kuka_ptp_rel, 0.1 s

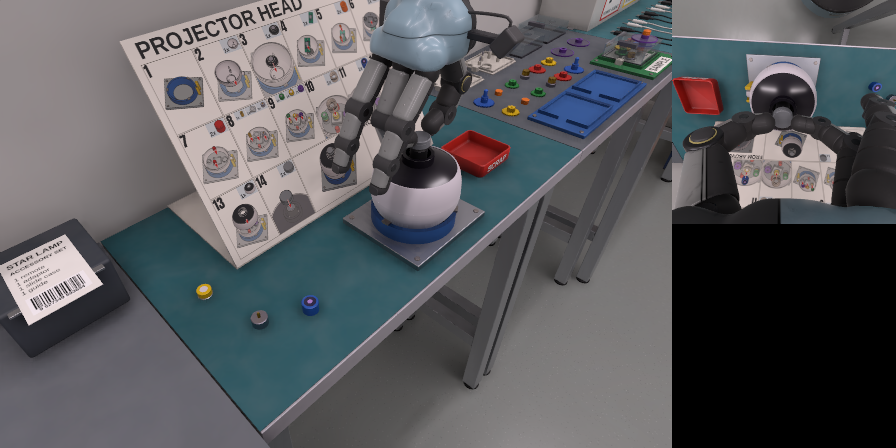R joints 55 31 23 109 -18 43 -105, 554 -379 140, 0 0 -100, 14 99 0, 19, tips 0 -23 158, 30 106 171, 0 19 161, -30 106 171. Torso joints 478. Camera 313 72 439, 49 -57 -66, -78 -62 -4

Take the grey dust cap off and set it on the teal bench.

PTP_REL {A1 0.03, A2 -0.06, A3 0.05, A4 -0.22, A5 0.09, A6 0.29, A7 -0.09}
GRIP(4.3)
SET_thumb({thumb_x 0.0, thumb_y -3.0, thumb_z 0.9})
SET_index({index_x 0.0, index_y 1.8, index_z -2.3})
SET_middle({middle_x 0.0, middle_y 4.0, middle_z 2.0})
SET_ring({ring_x 0.0, ring_y 1.8, ring_z -2.3})
